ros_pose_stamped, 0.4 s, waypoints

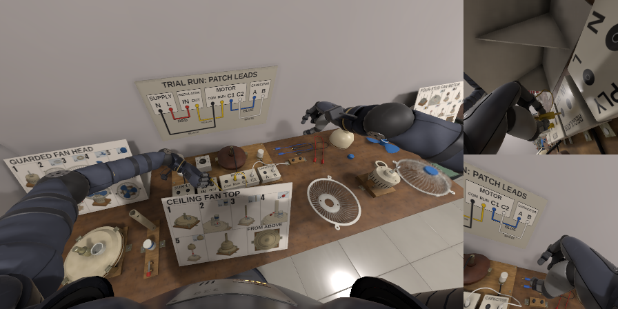R 539 -250 374, 30 26 -92, 95 0 31, 14, tips 15 26 125, 15 68 126, 7 43 74, -10 40 66, -21 39 60. L 495 99 90, 30 -75 -59, 91 41 -7, 1, tips 15 -34 124, 16 -56 126, 7 -45 63, -10 -42 56, -22 -42 51. Base. Head 0 50. Camera 127 0 714, 64 0 -77, 0 -100 0
right_pose: {position: {x: 0.5393, y: -0.2500, z: 0.3737}, orientation: {x: 0.677, y: 0.708, z: 0.202, w: 0.017}}
right_gripper: {position: 0.0141}
right_thumb: {thumb_x: 0.0147, thumb_y: 0.0262, thumb_z: 0.1246}
right_index: {index_x: 0.0152, index_y: 0.0676, index_z: 0.1256}
right_middle: {middle_x: 0.0066, middle_y: 0.0430, middle_z: 0.0741}
right_ring: {ring_x: -0.0102, ring_y: 0.0401, ring_z: 0.0660}
right_little: {little_x: -0.0211, little_y: 0.0388, little_z: 0.0596}
left_pose: {position: {x: 0.4946, y: 0.0989, z: 0.0902}, orientation: {x: 0.470, y: 0.759, z: -0.269, w: 0.361}}
left_gripper: {position: 0.0012}
left_thumb: {thumb_x: 0.0147, thumb_y: -0.0345, thumb_z: 0.1237}
left_index: {index_x: 0.0160, index_y: -0.0563, index_z: 0.1256}
left_middle: {middle_x: 0.0068, middle_y: -0.0451, middle_z: 0.0625}
left_ring: {ring_x: -0.0100, ring_y: -0.0424, ring_z: 0.0561}
left_little: {little_x: -0.0217, little_y: -0.0419, little_z: 0.0513}
base: {forward: 0.0000, left: 0.0000, turn_left: 0.000}
head: {pan: 0.001, tilt: 0.871}

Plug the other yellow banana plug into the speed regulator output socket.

right_pose: {position: {x: 0.5392, y: -0.2503, z: 0.3736}, orientation: {x: 0.677, y: 0.708, z: 0.202, w: 0.017}}
right_gripper: {position: 0.0139}
right_thumb: {thumb_x: 0.0148, thumb_y: 0.0258, thumb_z: 0.1246}
right_index: {index_x: 0.0148, index_y: 0.0681, index_z: 0.1256}
right_middle: {middle_x: 0.0066, middle_y: 0.0431, middle_z: 0.0740}
right_ring: {ring_x: -0.0103, ring_y: 0.0400, ring_z: 0.0658}
right_little: {little_x: -0.0210, little_y: 0.0389, little_z: 0.0591}
left_pose: {position: {x: 0.4946, y: 0.0983, z: 0.0829}, orientation: {x: 0.474, y: 0.767, z: -0.260, w: 0.346}}
left_gripper: {position: 0.0001}
left_thumb: {thumb_x: 0.0172, thumb_y: -0.0499, thumb_z: 0.1183}
left_index: {index_x: 0.0191, index_y: -0.0386, index_z: 0.1185}
left_middle: {middle_x: 0.0068, middle_y: -0.0452, middle_z: 0.0632}
left_ring: {ring_x: -0.0101, ring_y: -0.0426, ring_z: 0.0558}
left_little: {little_x: -0.0214, little_y: -0.0418, little_z: 0.0513}
head: {pan: 0.001, tilt: 0.870}
